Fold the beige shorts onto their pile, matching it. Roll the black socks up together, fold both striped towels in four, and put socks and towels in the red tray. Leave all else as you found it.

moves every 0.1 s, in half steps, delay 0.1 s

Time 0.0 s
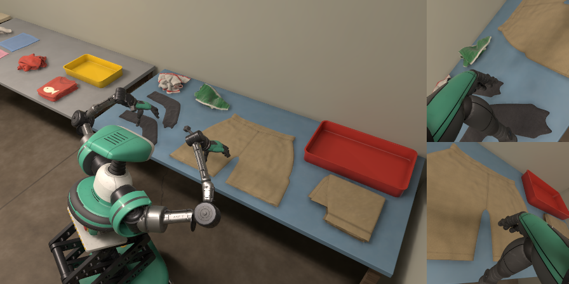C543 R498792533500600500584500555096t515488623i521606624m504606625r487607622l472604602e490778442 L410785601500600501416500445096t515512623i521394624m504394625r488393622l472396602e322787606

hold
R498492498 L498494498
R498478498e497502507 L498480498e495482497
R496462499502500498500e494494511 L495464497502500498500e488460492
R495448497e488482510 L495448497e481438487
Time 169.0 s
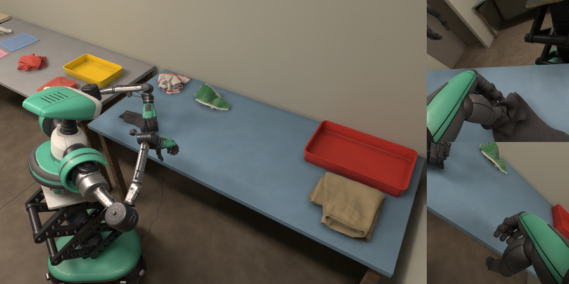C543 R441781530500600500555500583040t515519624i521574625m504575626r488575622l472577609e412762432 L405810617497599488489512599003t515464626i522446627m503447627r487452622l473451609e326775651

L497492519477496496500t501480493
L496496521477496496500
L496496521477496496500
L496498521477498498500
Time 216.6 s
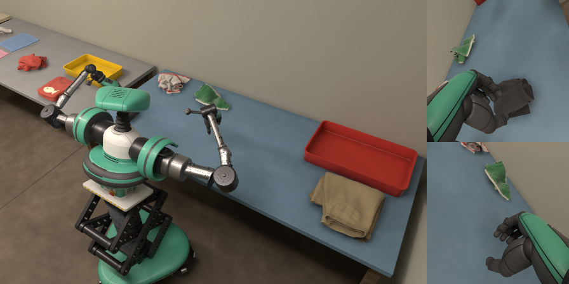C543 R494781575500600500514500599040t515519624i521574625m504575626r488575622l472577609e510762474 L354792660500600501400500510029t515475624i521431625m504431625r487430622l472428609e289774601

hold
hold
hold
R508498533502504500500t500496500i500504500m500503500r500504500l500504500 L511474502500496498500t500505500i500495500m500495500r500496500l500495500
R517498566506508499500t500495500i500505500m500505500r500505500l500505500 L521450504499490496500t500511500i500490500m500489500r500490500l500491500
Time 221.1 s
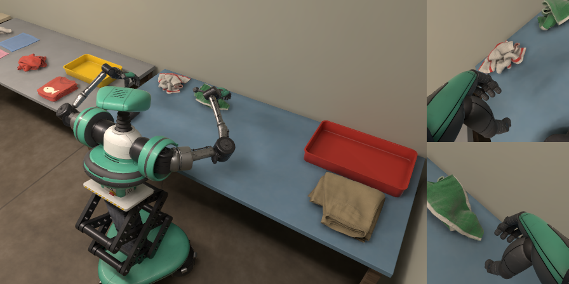C543 R509791644512597523542474587050t515515624i521579625m504580626r487579622l472582609e509777532 L378793692511599507438512422050t515486624i521421625m504420625r487420622l472418609e303783616

L620510508512500500500e575524543
L633502495507502497500e579512542
L641492483502502491500e583502541
L645486472500504490500e587494541
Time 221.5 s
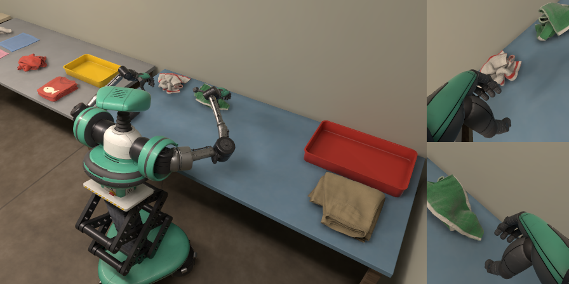C543 R509791644512597523542474587050t515515624i521579625m504580626r487579622l472582609e509777532 L401796694510599513439517423050t515486624i521421625m504420625r487420622l472418609e318789624

L644480465500504490500e586486537
L635476462501504494500e584478533
L622470458503504495500e578472526
L606468460506504497500e569470520
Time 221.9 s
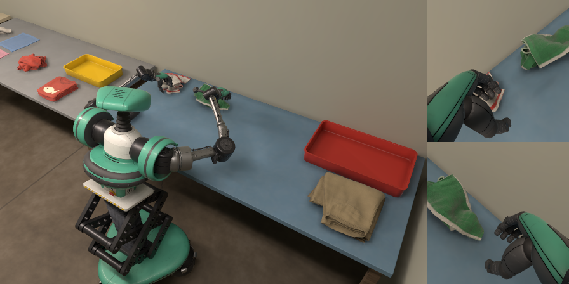C543 R509791644512597523542474587050t515515624i521579625m504580626r487579622l472582609e509777532 L430793688516598512438520424050t515486624i521421625m504420625r487420622l472418609e336786632

L591468462508504499500e560468515
L575472465508504499500e551470511
L560476470506504499500e540474509
L547480477506502499500e531478504
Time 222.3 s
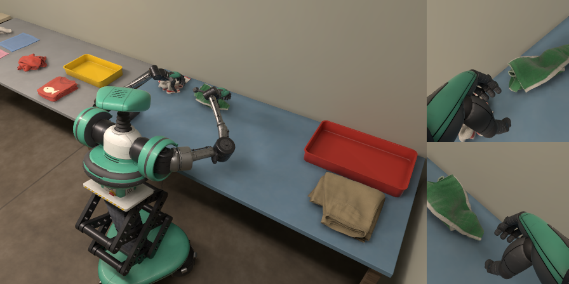C543 R509791644512597523542474587050t515515624i521579625m504580626r487579622l472582609e509777532 L449787681517597516436523427050t515486624i521421625m504420625r487420622l472418609e349780635

L532488484e523484504
L517490491504500499500
L505496495
hold
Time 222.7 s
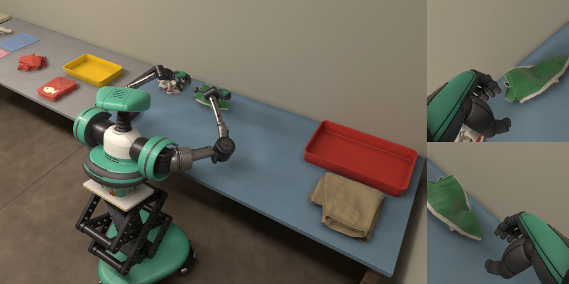C543 R509791644512597523542474587050t515515624i521579625m504580626r487579622l472582609e509777532 L456784677517597519436526428050t515486624i521421625m504420625r487420622l472418609e354776636

L500498500
hold
hold
R513510534502500500500t500506500i500495500m500494500r500495500l500494500 L526518519502500498500t500494500i500505500m500504500r500505500l500505500
R525522567506502501500 L555538541503500495500
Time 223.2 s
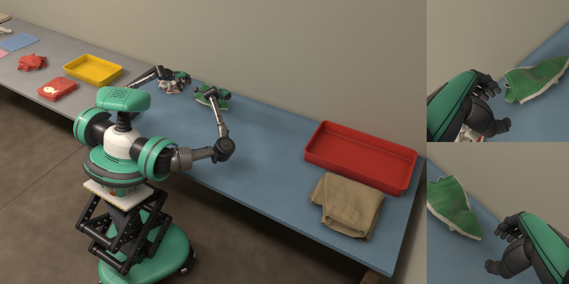C543 R509791645512597523542474587050t515515624i521579625m504580626r487579622l472581609e509777532 L457784677518596519436526428050t515486624i521421625m504420625r487420622l472418609e354776636

R531530586508502500500t500506500i500495500m500494500r500495500l500495500 L569552550503500495500i500505500m500504500r500506500l500505500
R529530580508502499500t500504500m500499500r500497500 L566550549503500493500t500497500i500503500m500504500l500503500
R526528570510500498500t501512498i500494499m500497499 L557546542505500493500t500498500m500501500
R520528561510500498500t500502500i500498500m500498500 L549544535507498493500t500500501m500501500
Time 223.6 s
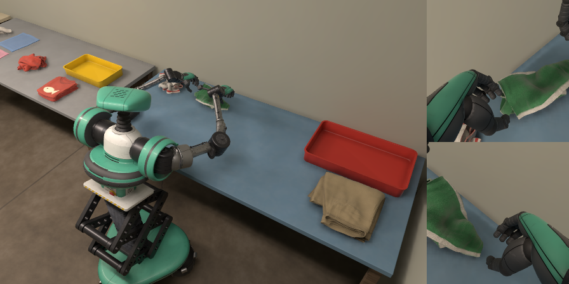C543 R516797661512596527543471585036t515522624i521573625m504573626r488573622l472575609e503778542 L470793687521596520437529428038t515480624i521427625m504426625r487427622l472425609e364778635

R518530552510500498500t500497500m500499500e472500536 L540542529507498493500t500499500i500502500
R514530542510502498500i500502500 L535542524504498491500t500493499i500505499m500502500
R511530528510502498500i500501500 L524542518504500491500t500499500i500501500m500500501
R505532517508502499500 L514542510505500493500i500498500m500501500
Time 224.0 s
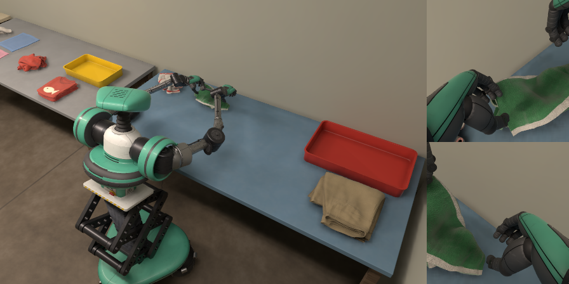C543 R519803671512594533543465583035t515522624i521572625m504572625r488573622l472575609e497778550 L478802693526594524439535429032t516476624i521431625m504427625r487427622l472425609e372781632

R501534508 L505540503m500501500
R500538502 L502538500e497512496
R500536500 L500536500
R500536500 L498534500
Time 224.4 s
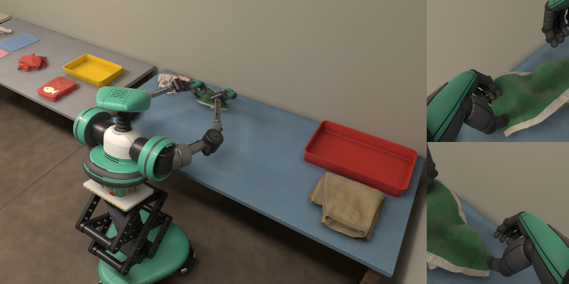C543 R520810672513593535544463582036t515522624i521572625m504572625r488573622l472575609e495781551 L479810694528593525440537429036t515478624i521428625m504428625r487427622l472425609e373784630

R500530500 L500530498
R500524500 L500524498
R500516500 L500518500
R498514498 L498516500
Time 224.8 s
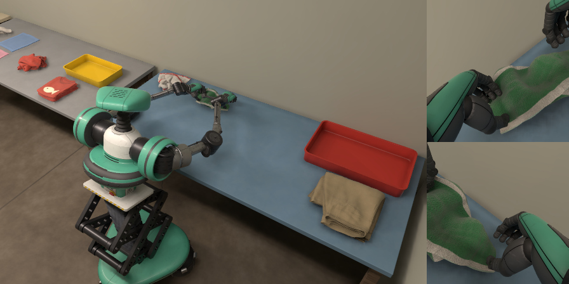C543 R520816672513593535544463582036t515522624i521572625m504572625r488573622l472575609e494784551 L479815694528593526440538430036t515478624i521427625m504427625r487427622l472425609e373786630

R497508496 L495514497
R495506493 L495512493
R489504486t500498501 L489510486i500501500
R485502476t500497501 L483508477t499501500m500503500
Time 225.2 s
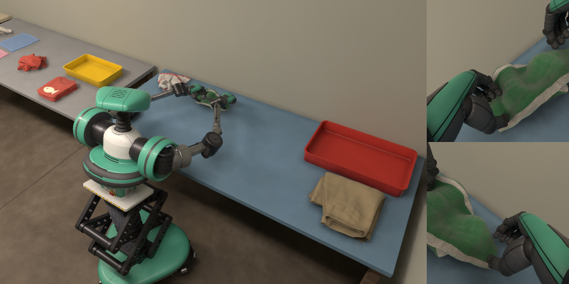C543 R519817671513593535544463582033t515524624i521572625m504572625r488573622l472575609e494785550 L479816693528592526440538430037t515478624i521427625m504425625r487427622l472425609e372788630

R482502469t500495501 L478506468m500504500
R480502467e524510463 L475506466m500505500
R480502469t500494501 L478506470498500500500t500503500i500502500
R483502475t500494501 L483506477496500501500
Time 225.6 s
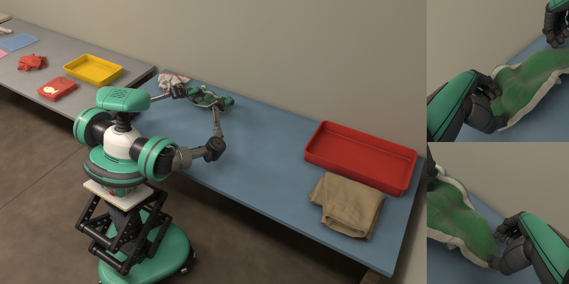C543 R515817666513592536544462582033t515524624i521572625m504572625r488573622l472575609e498788544 L474816687528592526440538430035t515477624i521427625m504426626r487427622l472425609e366790630

R491504485493500505500t500494501 L491506485491500506500m500504499
R497504496483500509500t500494501 L497506494484500513500t500504501
R502506502478500512500t500494501 L500506502479500516500m500504499
R503506504474500515500t499494500 L501508504477500519500m500504499e533468504
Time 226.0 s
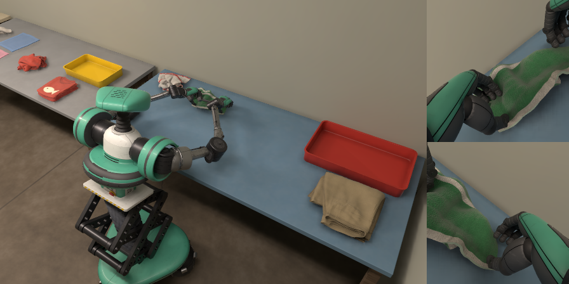C543 R513817663510595529545470584035t515522625i521572625m504572625r488573622l472575609e500787542 L473816685524595520439531428037t515479624i521428625m504427626r487427622l472425609e365790631

R503508504474500515500 L499512504475500521500
R503508504474500515500t499494500 L499516504475498521500t501499500i501500500m501505499
R503510504474500515500 L499520504474498521500
R503510504476500513500 L499524504475498521500t500498500
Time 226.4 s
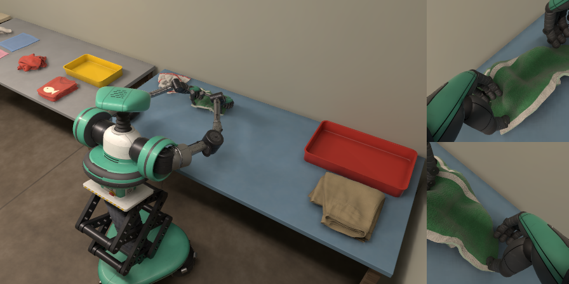C543 R513818663499599512547490588038t515520624i521572625m504572625r488573622l472575609e496782550 L473816685513599506436513424038t515481625i521428625m504426625r487427622l472425609e372784631

R501508504485500509500t500497500 L498526500481500516500
Li499499501
Rt500499500 Lm499506501
Rt500503500i500499500m500499500r500496500l501495500
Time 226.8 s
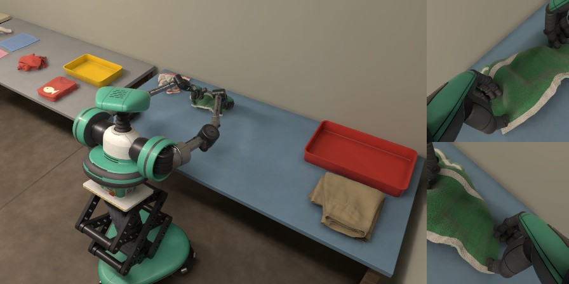C543 R513819663494600504547500588039t515518624i521572625m504572625r488573622l472575609e491778556 L473816685507600498435503424036t515479625i521428626m505427624r487427622l472425609e379780630

Rt501509499i500496499m500497499r500494500l501494500
Rt501514498i500493499m500496499l500495500 L494526499496500503500
Rt501512498r500497500l500497500 L493522497506500497500i500498500
Rt500505499m500498500r500497500l500497500 L491518494514498489500
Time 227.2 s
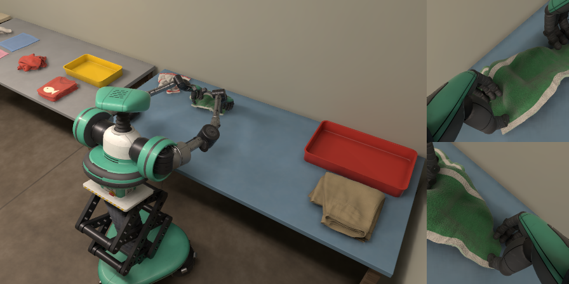C543 R513819663494600504547500588025t516528623i521568624m504569624r488567622l472569609e491778556 L473816685508600500435505424036t515479625i521429626m504427625r487427622l472425609e378780630

Rt500500501m500498500r500497500l500497500 L490514492517498484500m500506501
Rt500497501r500497500l500497500 L492508491519500482500
Ri500500501r500497500l500497500 L492506491521500482500m500507500
Rt500497501m500499501 L494504491523500481500i500500499m500506499
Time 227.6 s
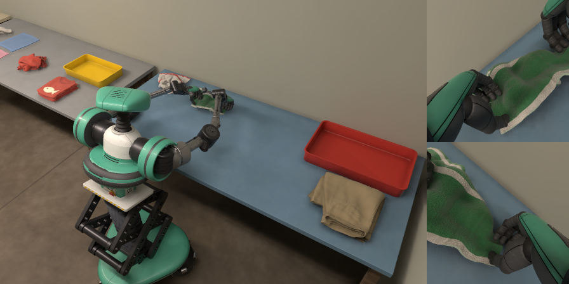C543 R513819663494600504547500588022t516530623i521566624m504567624r488564622l472566609e491778556 L473816684520597515437524426036t515479625i521427626m504428627r487427622l472425609e369786631

L494504491525500481500e459524498
Rr500499500l500499500 L496502491525500481500
Ri500499500m500498500r500498500l500498500 L494502491525500479500m500502498
L494502491525500479500
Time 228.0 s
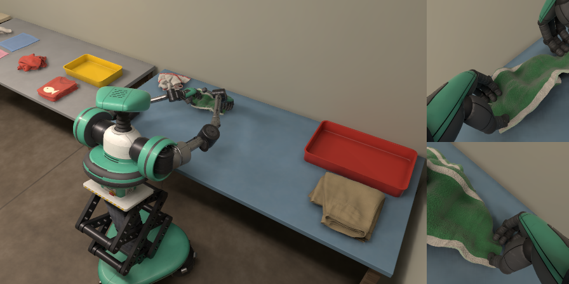C543 R513819663494600504547500588023t516528624i521565625m504566625r488562622l472564609e491778556 L472815684532589532442545432035t515479625i521427625m504431626r487427622l472425609e360791631

L494504491526500479500m500500499
Rr500499500l500499500 L496504491525500481500m500499500
Lm500497500
L500502498505500495500t501501500m500497501
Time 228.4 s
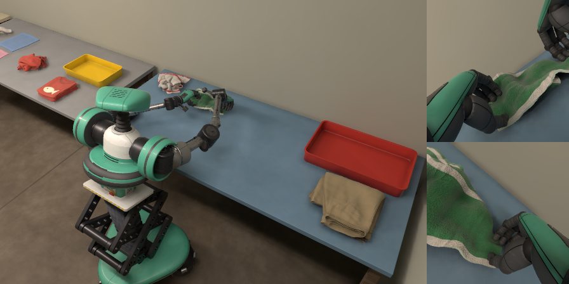C543 R513819663494600504547500588022t516528624i521565625m504565625r488560622l472562609e491778556 L471815683543578546450563441033t514477624i521427625m504431625r487427622l472425609e355799627

Lt501502500m500497501
hold
Lt501503500m500499500
Rt500506499i500497500m500498500
R500504498t501520494i500489497m500494498 Lt501504500
